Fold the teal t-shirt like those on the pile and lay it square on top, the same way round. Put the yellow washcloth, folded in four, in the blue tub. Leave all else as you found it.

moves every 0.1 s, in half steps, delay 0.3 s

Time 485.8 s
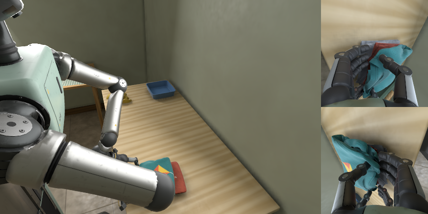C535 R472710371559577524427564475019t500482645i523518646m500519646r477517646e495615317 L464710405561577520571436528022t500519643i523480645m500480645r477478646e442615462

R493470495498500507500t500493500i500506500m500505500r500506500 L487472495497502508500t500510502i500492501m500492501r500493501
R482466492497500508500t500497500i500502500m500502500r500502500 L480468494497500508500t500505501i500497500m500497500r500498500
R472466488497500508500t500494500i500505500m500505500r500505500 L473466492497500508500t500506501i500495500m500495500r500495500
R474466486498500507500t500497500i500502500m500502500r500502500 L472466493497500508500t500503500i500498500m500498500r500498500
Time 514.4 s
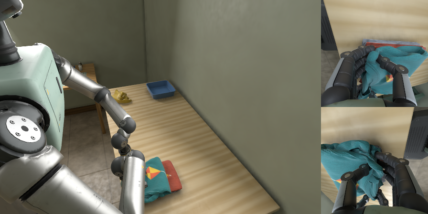C535 R472709371523597510409525467007t500490642i523510645m500514646r477510644e479630293 L466709405524597507591475534005t500510642i523492644m500487646r477489645e417631467

R500498497501500501500 L497500500
R500492497 L497492500
R500484497503500503500r500496499 L499484499497502500500t500490496r500505498
R500476500t500510496i500496499e515486502 L500476500e514486509
R501472501501500501500m500491497e524480508 L500472500t500495498i500500499m500506498r500503499e522480509
R503472503503500500500t500510496e522480509 L500472500499500499500t500499500i500498500m500504499r500501500e522482507
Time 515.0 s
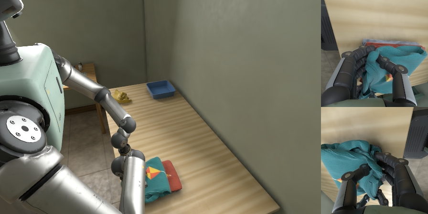C535 R473707371522597511409524467005t500491642i523509645m500514646r477509645e479630292 L466707405524597506591475534004t500509642i523493645m500487646r477490645e417631468

R504476502i500496499r500496499e521482508 L501476501i500498501e520482506
R504478502m500490497e521482511 L501478501499500501500e520482506
R504482502e519482509 L501480499e520482506
R501486501t500510495i500495498e518484508 L500486500r500502500e517484506
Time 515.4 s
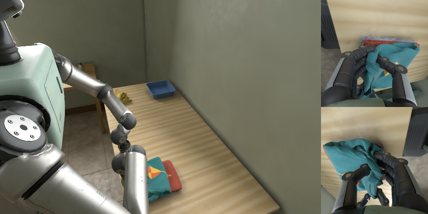C535 R474702371521597513409524468005t500492642i523509645m500514647r477508645e484626293 L466702405525597505591475534004t500510643i523491645m500487646r477490645e421627470

Re511488503 Le510490505
Rt500511495 Li500501500
Lt500497499m500504499
R499498499
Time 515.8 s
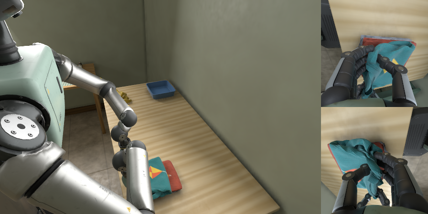C535 R475699372521597513409524468005t500492643i523508645m500514647r477507645e487623295 L467699405524597504591476534004t500510643i523491645m500488646r477490646e424624470

R499498499501500501500m500489496 L499498499r500502499
Rr500496498 L499498499499500499500
R499500499500500500500
R497498500 Lm500504499
hold
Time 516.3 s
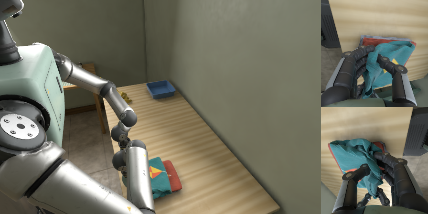C535 R474699372520597513408524468005t500492643i523508645m500514647r477507645e487623294 L467699405524597504591476534004t500510643i523492645m500488647r477490646e424624470

Rr500497499
Rt500511495i500495498
R501492501r500496499e511490506 L500492500t500496499i500501500r500502500e513490502
R506484503t500512494e521480511 L504484502499500501500e521480505
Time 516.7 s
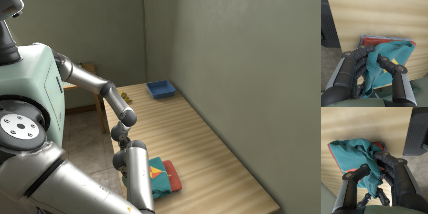C535 R474699372521597513408524468005t500492643i523508645m500514647r477507645e487623295 L467699405525597504591476534004t500510643i523492645m500488647r477490646e424624471

R513476505500500503500i500495498m500488496e529470514 L511474503497500503500m500505499e532466508
R517470506500500506500r500496498e533460515 L512468508497500506500m500505498r500503499e538454511
R518466508500500506500e536454516 L512464508497500506500t500495499i500501500e536452513
R517464509500500506500e533452515 L514464506498500504500m500506498e532454511
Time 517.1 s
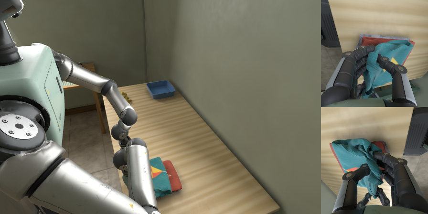C535 R476696372520597513408523468005t500492643i523508645m500514647r477507645e491619297 L468696406524597503591477534004t500510643i523492646m500488647r477490646e428620472

R515466508498500504500e532452514 L513466505497500503500t500495498r500503499e529454511
R514470506498500504500e528452512 L510470505497500503500i500502499r500504499e526454511
R510476505e521462508 L507476505498500504500t500495498e521462508
R507482502500500503500e515470505 L506482503498500504500e515470505
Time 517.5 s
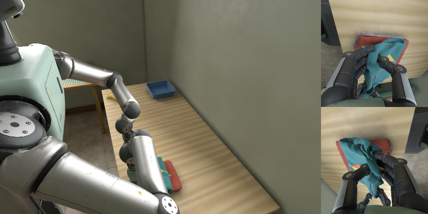C535 R480689374516598513407519468005t500492643i523508645m500514647r477506645e498609300 L471689407521598501592480535004t500509644i523492646m500488647r477491646e435610475

R503490500i500495498 L501490501e507484505
L499496499e503496503
R497498500
hold
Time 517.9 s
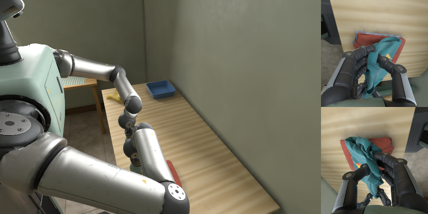C535 R482685375514598512407517467005t500492643i523507645m500514647r477506645e501602301 L473685408518598500592483535004t500509644i523493645m500488647r477492646e439604476

hold
hold
R506488503e510478505 L506488503e508480506
R515476505499500501500e519456509 L514476506499500501500e518456508
R526464511498500504500e525436512 L522464509497500503500e525436509
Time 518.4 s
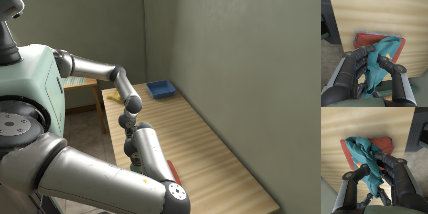C535 R482685375514598512407517467005t500492643i523507645m500514647r477506645e501603301 L473685408518598500592483535004t500509644i523493645m500488647r477492646e439604476

R533456513498500507500e526424514 L531456513497500506500e527428508
R539452513e524418514 L536452513e527420505
R540454514498498504500e519418515 L538454514498502504500e524418502
R542456516497498506500e515420516 L538456514497502506500e520420501
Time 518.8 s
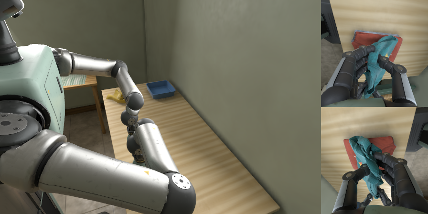C535 R486680377512599512407515467005t500492643i523507645m500514647r477506645e506590304 L477680409517599499592484535004t500509644i523493645m500488647r477492646e444591477

R542458516497500506500e508438512 L539460516497500506500e516432499
R545460516498500504500e504458504 L542462516498500504500e513440496
R546462515498500504500 L542462516498500504500e510448493
R549464515498500504500 L545464516498500504500
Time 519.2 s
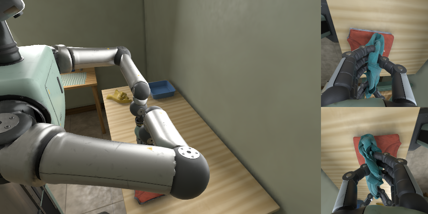C535 R496670380508599510407511466005t500492643i523507645m500514647r477506645e509574307 L485670412513599497593489535004t500509644i523493645m500488647r477492646e448575478

R549466517500500503500e504468513 L546466517498500504500
R545472516500500503500e501462516 L542470516
R540474514e499472517 L538474514499500501500
R532480511499500501500e501484513 L529480511
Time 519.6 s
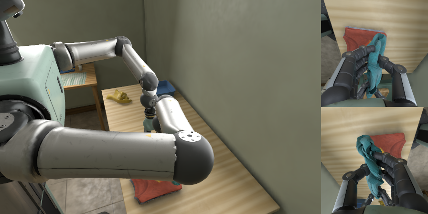C535 R506663383505599509406507466005t500492643i523507645m500514647r477506645e510567308 L495663416510599496593492535004t500509644i523493645m500488647r477492646e450566476

R522486509e499490517 L521486508501500501500
R510494502 L510492505
R501496499 L501496501500500500500
hold
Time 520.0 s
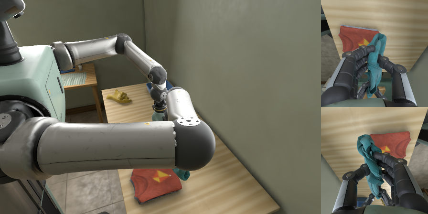C535 R515658386503600508406506466004t500492643i523507645m500514647r477506645e510562311 L503658419508600495593494535003t500509644i523493645m500488647r477492646e451564474

hold
hold
hold
hold
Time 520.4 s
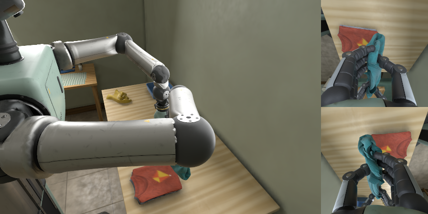C535 R516658386503600508406506466004t500492643i523507645m500514647r477506645e510562311 L504658419508600495593494535003t500509644i523493645m500488647r477492646e452563474

hold
hold
hold
hold
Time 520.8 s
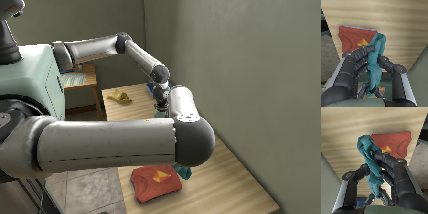C535 R516658386503600508406506466004t500492643i523507645m500514647r477506645e510562311 L504658419508600495593494535003t500509644i523493645m500488647r477492646e452563474

hold
R497494500 L499494499
R499474499e498476504 L499474499e500476497
R499452499e497454503 L497452500e497456497
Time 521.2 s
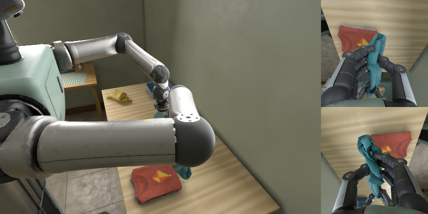C535 R516658386503600508406506466004t500492643i523507645m500514647r477506645e510562311 L504658419508600495593494535003t500509644i523493645m500488647r477492646e451563474

R497440500e494452500 L497440500e499444493
R494454500e493456504 L496454498e499448493
R497528500e499496514 L497528500e507500490
R500596500e505544523 L500596500e516550491
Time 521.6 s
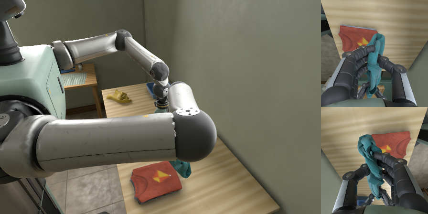C535 R516651386503600508406506466004t500492643i523507645m500514647r477506645e509554311 L504651419508600495593494535003t500509644i523493645m500488647r477492646e451555474

R501586499e505548517 L500588500t500494498m500507498
R501522499e501514504 L501522501t500492496i500503499m500508497r500504498
R496438498e496466493 L496436498t500491496m500509497r500505498
R492396497500500500500e493446487 L492394497t500495498i500501500m500507498r500503499
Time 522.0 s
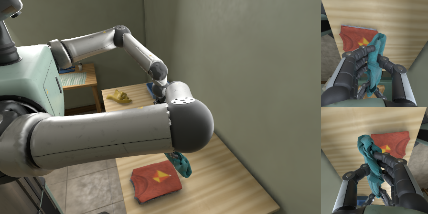C535 R515660386503600508406505466004t500492643i523507645m500514647r477506645e509558314 L504660419508600495593495535003t500509644i523493645m500488647r477492646e453559472

R492472497e499488501 L490474498t500494498i500501500
R496576498 L496578498t500495498
R503588500 L501590501t500493497m500508497r500503499
R507526502 L508524503
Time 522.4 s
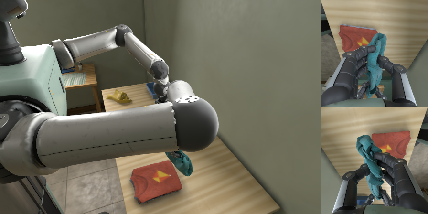C535 R516648387503600509406506466004t500492643i523507645m500514647r477506645e509551312 L504648419509599495593493535003t500509644i523494645m500488648r477492646e451553473

R500440500 L500438500t500492496i500502499r500504498
R492396497 L492396497t500494498i500501500m500507497r500503499
R489468497501500499500 L489470497t500494497
R492574497e505546517 L492576497t500492497i500502500m500508497r500504499e516544488
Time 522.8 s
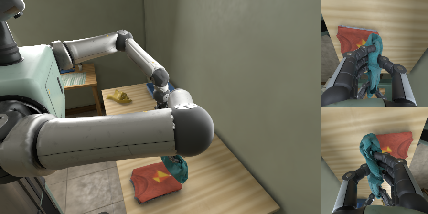C535 R517660387502600508406504466004t500492643i523507645m500514647r477506645e509555313 L505660420507600495593495535003t500509644i523494645m500488648r477492646e452557473

R503586500e505546523 L501586501t500490496i500503499m500509497r500505498
Lt500492496i500502499r500504498
R503490500 L501490501t500490496i500503499r500505498
R490472495 L492472497t500494498i500501500m500508497r500503499
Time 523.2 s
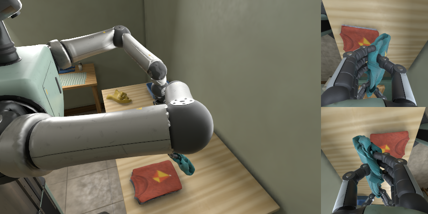C535 R515659386503600508406505466004t500492643i523507645m500514647r477506645e509558314 L503659419508600495593494535003t500509644i523494646m500488648r477493646e453559472

R490474495 L490474495
R494488497
hold
hold
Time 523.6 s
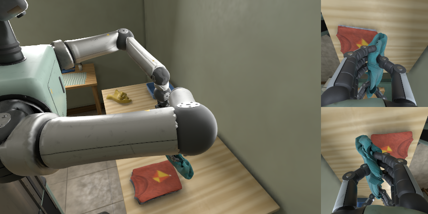C535 R516658387503600508406505466004t500492643i523507645m500514647r477506645e509556313 L505658419508600495593494535003t500509644i523495645m500488648r477493646e452557473

hold
hold
hold
hold
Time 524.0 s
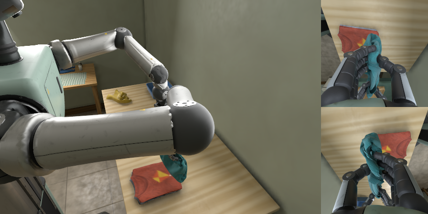C535 R516658386502600508406505466004t500492643i523507645m500514647r477506645e509556313 L504658419508600495593494535003t500509644i523495646m500488648r477493646e452557472

hold
hold
hold
hold
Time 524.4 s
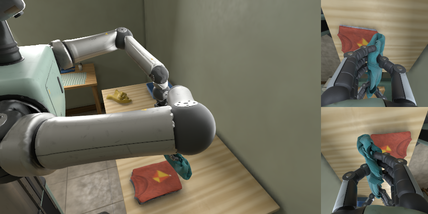C535 R516658386503600508406505466004t500492643i523507645m500514647r477506645e509556313 L504658419508600495593494535003t500509644i523495646m500488648r477493646e452557472

hold
hold
hold
hold
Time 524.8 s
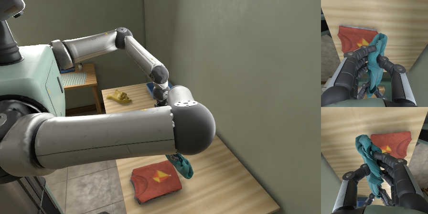C535 R516658386502600508406505466004t500492643i523507645m500514647r477506645e509556313 L504658419508600495593494535003t500509644i523495646m500488648r477493646e452557472

hold
hold
L497498500
hold
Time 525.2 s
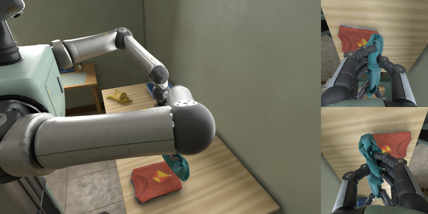C535 R516658386503600508406505466004t500492643i523507645m500514647r477506645e509556313 L504658419508600495593494535003t500509644i523495646m500488648r477493646e452557472

hold
hold
hold
hold
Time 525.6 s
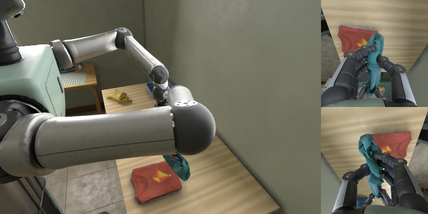C535 R516658386503600508406505466004t500492643i523507645m500514647r477506645e509556313 L504658419508600495593494535003t500509644i523495646m500488648r477493646e452557472

hold
hold
hold
hold
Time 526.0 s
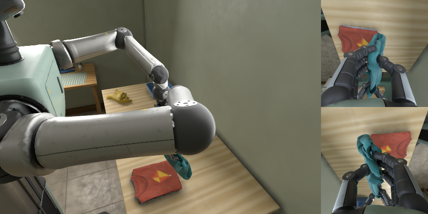C535 R516658386503600508406505466004t500492643i523507645m500514647r477506645e509556313 L504658419508600495593494535003t500509644i523495646m500488648r477493646e452557472

hold
hold
hold
hold
